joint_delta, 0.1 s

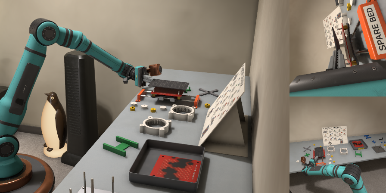R joints -22 22 103 -93 85 35, 855 80 94, 48 -88 -1, -1 0 -100, 3. Base. Camera 358 -1676 687, 23 91 -35, 97 -24 2

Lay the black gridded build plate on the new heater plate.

R501502503497502505497 B500500500
